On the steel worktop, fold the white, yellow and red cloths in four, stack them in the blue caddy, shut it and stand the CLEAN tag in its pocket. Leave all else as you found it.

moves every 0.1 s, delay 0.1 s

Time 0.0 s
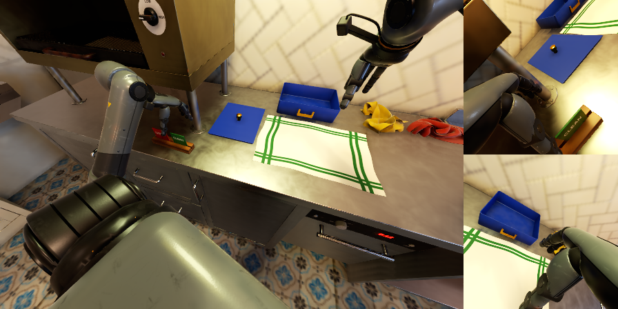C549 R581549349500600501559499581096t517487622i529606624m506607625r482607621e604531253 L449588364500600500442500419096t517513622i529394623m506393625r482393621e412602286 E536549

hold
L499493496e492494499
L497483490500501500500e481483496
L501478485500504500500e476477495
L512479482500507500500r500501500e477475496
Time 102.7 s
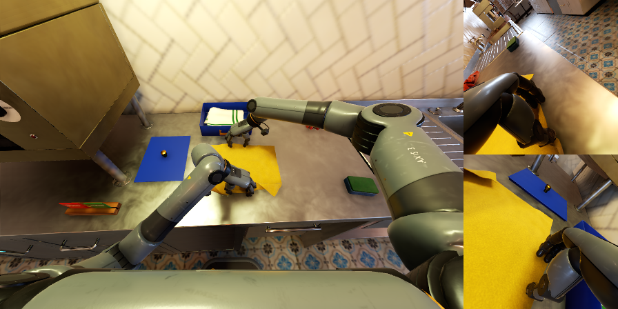C551 R508634375500600500400500509049t517514624i527580624m506580624r487540567e579552309 L508635313500600501400500499050t518486624i527420624m506421625r487459567e428617254 E500552

Lt502501500
L500505497m500495501
R501505502t498498499 L500505493t501501500
L500505490
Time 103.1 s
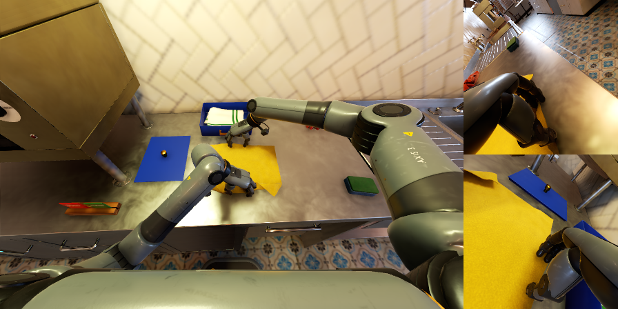C551 R508634375500600500400500509050t517514624i527580624m506580624r487540567e579552309 L508635312501600501400501499051t519487624i527420624m506420625r487459567e428617253 E500552

R501506501 L501504489499499501500t499500500
R501506501 L501500491t498500500
Rt499500500 L500492497
Rt500500501 L500484503499499501500
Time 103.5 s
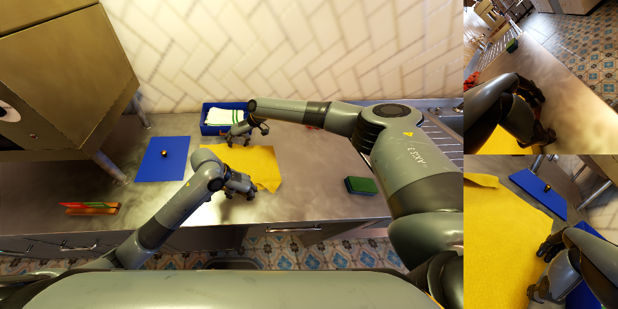C551 R508634375499600501400499509051t515512623i527580624m506580624r487540567e579553309 L509634308500600501400500498052t518487624i527420624m506417625r487459567e427618251 E500552

Rt500501501i500500501 L500480509499496500500m500502500
Rt501501501 L499482512499494500500m500504499
L499484514500492500500
Rt501501500 L500487513500493500500
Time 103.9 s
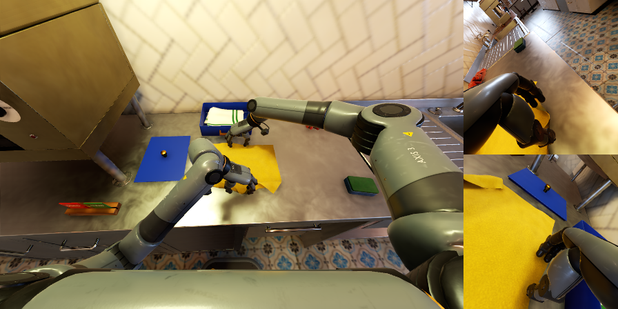C551 R508634375500600501400500509051t516513624i527580625m506581625r487540567e579552309 L508625313500600500401500489051t517487624i527420624m506419625r487459567e430617256 E500552

L500494507500496500500
Rt501501500i500499499
Rt501501500
Rt502501500m500502501
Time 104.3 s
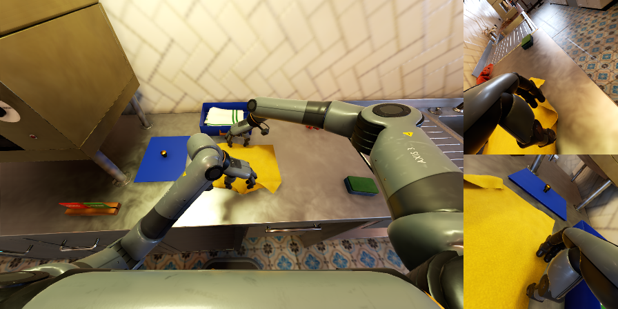C551 R508634375500600501400500509050t516513624i527579624m506581625r487540567e579552309 L508624314500600500401500486051t517487624i527420624m506420625r487459567e430617257 E500552

hold
R500503499i500501500 L501503505500501500500
R500497498 L503509513500502500500
R498492496m500501501 L503512518500502500500e506499508
R497490492 L503513518500502500500
